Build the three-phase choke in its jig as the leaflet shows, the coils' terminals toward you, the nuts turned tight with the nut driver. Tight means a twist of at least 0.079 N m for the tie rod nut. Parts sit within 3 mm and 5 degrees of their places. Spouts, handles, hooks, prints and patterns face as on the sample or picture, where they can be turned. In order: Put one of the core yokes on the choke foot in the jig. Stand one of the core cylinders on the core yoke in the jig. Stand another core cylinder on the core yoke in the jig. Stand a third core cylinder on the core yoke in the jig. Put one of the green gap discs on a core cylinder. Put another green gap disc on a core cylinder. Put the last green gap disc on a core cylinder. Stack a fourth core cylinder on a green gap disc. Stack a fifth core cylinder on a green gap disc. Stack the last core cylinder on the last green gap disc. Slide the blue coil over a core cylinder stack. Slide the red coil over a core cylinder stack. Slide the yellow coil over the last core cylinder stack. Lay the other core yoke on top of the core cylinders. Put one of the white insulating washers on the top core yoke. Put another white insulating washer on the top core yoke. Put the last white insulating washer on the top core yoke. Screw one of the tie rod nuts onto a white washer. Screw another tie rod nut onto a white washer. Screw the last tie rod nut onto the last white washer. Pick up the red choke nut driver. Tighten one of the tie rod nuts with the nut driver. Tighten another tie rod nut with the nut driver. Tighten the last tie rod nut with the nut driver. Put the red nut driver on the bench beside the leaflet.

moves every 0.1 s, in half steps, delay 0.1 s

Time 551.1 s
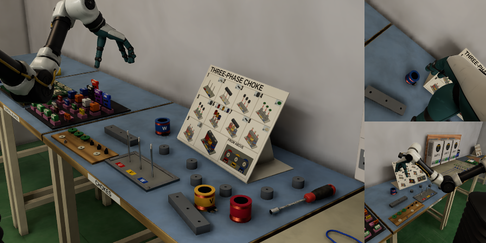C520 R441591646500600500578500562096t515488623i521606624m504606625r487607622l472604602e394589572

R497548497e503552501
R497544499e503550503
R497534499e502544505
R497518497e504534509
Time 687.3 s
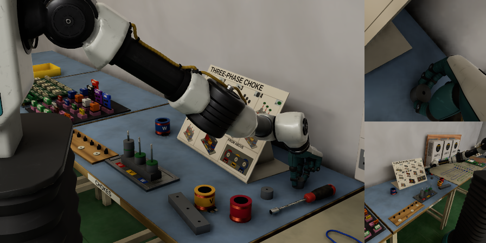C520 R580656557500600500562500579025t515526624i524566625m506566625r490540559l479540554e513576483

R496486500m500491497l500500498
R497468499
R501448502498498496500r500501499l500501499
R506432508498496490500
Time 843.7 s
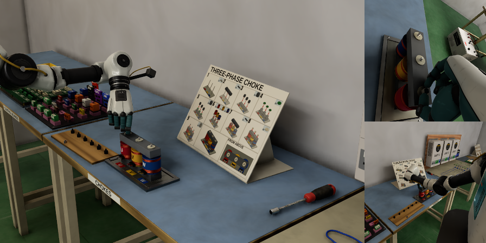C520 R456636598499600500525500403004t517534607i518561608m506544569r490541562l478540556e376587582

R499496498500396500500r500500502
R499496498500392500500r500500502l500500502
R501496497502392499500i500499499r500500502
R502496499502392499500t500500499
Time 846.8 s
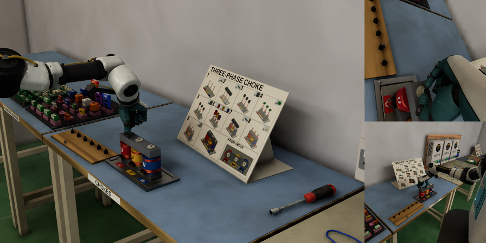C520 R457636598500600500507500600004t517533607i518561608m506544574r490540566l479539559e387571541

Rt500505499i500495500
hold
Rt500502500i500495500
R496496502t500498500i500499500
Rt501501498i501497498m500500499r500500499
Rt501504497i501496497m500500497r500500497l500500497
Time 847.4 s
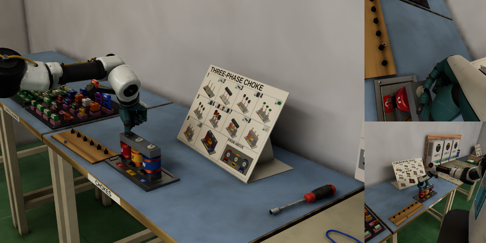C520 R457636598500600500507500600001t517535607i518557608m506544574r490540566l479539559e387570541

R497496499500512500500t501506497i501495497
R497496499500538500500m500500497r500500497
R497496497499558498500t501506498i501495498m500500497r500500497l501501498
R497496497499564498500m500500497r500500497l501501498
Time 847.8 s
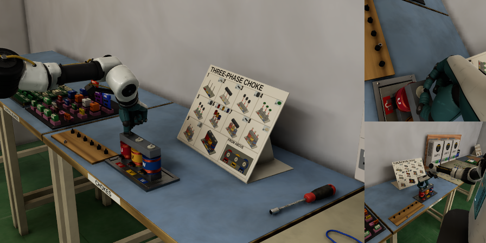C520 R457636598500600500518500598000t518535606i519556607m506544571r490540563l479539556e386570538

R497496497500564500500i501494497m500500497r500500497l501501498
R496498500500566500500m500500497r500500497l500500498
R496496500500566500500
R496496500500568500500m500500497r500501497l500500498
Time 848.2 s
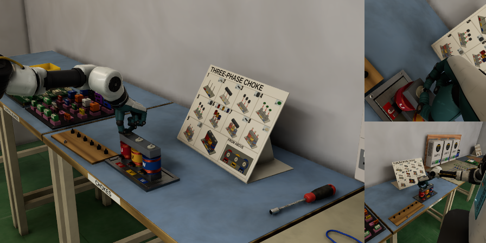C520 R457636597500600500565500576000t518536606i519557608m507544566r490540559l479540553e380571529

R496496500499574498500
R496498500499580498500
R496498500500590500500m500501498r499501499l500501499
R496498500500602500500
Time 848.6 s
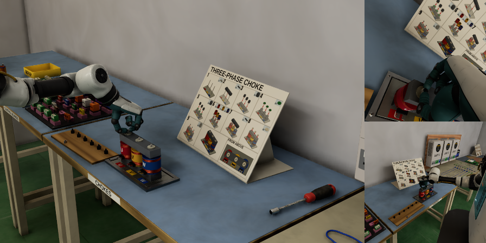C520 R457636597500600500592500540000t518536606i519557608m507544564r491541557l479540552e376579531

R496498500498608501500
R496496500498610501500r500502499
R494496501498610501500
R495496502498610501500
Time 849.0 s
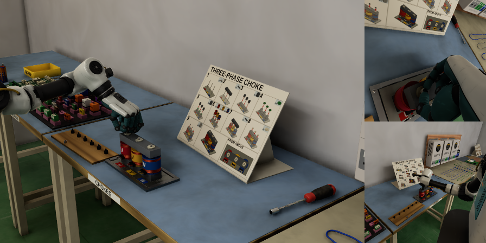C520 R456636597500600501594500466000t518535606i519556608m507545562r490542556l478541551e371592552

R495496502498610501500
R495496502498608501500
R495496502496594502500
R495496502499578503500
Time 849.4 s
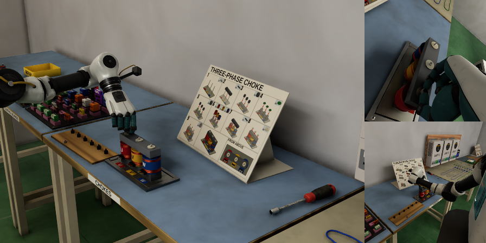C520 R456636597501600501543501410000t517535607i519556607m507545562r490543556l478541551e374589577

R496496502499570503500
R496496502501550502500
R496494502501524502500
hold
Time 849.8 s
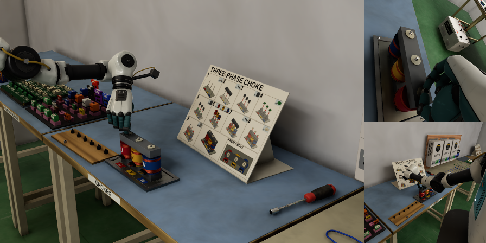C520 R455636598501600500496500400000t517535606i519556608m507545562r490543556l478541551e382577593

hold
Ri501495497
R496496500t501503499i501498499
Rt500499500i500501500
Rt500497500i500502500
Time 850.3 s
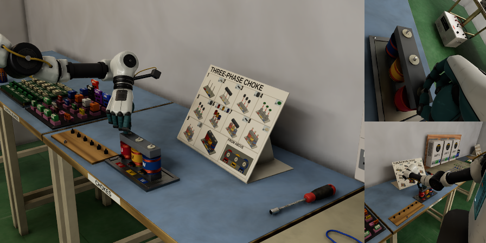C520 R455636598501600500493500400000t517535606i519556608m507545562r490543556l478541551e382576594

Ri499503500
hold
Rt500501500i499502500m500499502r500499502l500499501
R496494500500484500500m500499506r500498504l500499503
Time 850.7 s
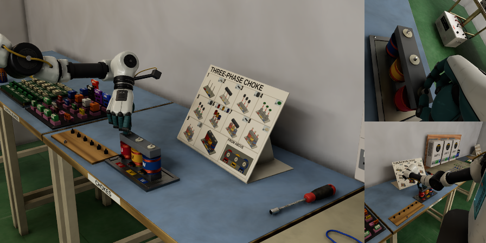C520 R455636598500600500493500400004t517533606i518559608m507544563r490543556l478541551e382576594

R497494497500458500500i500501500r500497505l500499503
R497496497500440500500m500500506r500499506l501499505
R497496497500428500500t501500500m500500506
R498498496500412500500r500501503l500500503
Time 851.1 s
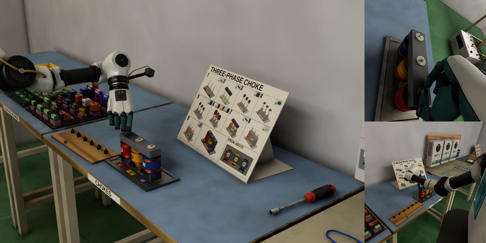C520 R456636597500600500531500405003t517533606i518560608m507543571r490541563l479540557e376587582

R498498496500400500500r500500502l500500502
R501496497500392500500
R502496499502390499500
R502496499502390499500
